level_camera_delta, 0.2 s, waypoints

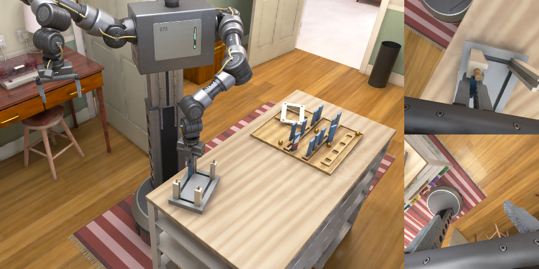R -484 696 1119, 0 100 0, -94 0 -35, 110. L -17 1046 1157, 0 100 0, 93 0 -37, 8. Base. Camera 1141, 2 61 79, 100 -3 0

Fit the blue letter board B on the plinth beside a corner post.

R500500499 L501502500500500500527 B500500500
